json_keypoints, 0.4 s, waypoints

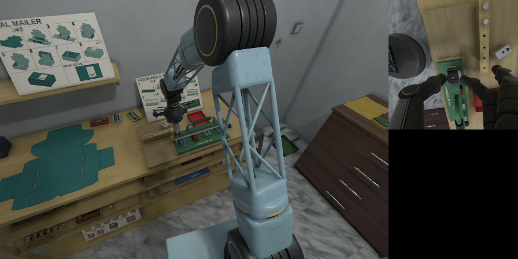R 683 110 954, 1 0 -100, 100 -5 1, 30, tips 0 -28 176, 30 95 176, 0 25 177, -30 108 170. Camera 18 183 1636, 68 -18 -71, -25 -97 0
{"arm": {"points": [682.7, 109.4, 1073.7, 658.5, 111.0, 953.5, 708.3, 108.4, 953.8], "thumb": [0.0, -27.6, 175.6], "index": [30.3, 95.2, 175.9], "middle": [0.0, 25.5, 177.4], "ring": [-30.3, 108.0, 170.4]}}

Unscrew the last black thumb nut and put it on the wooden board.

{"arm": {"points": [682.2, 110.5, 1073.3, 663.7, 127.7, 953.2, 702.0, 93.3, 953.4], "thumb": [0.0, -28.9, 175.6], "index": [30.3, 114.7, 164.7], "middle": [0.0, 26.1, 177.4], "ring": [-30.3, 117.2, 163.2]}}
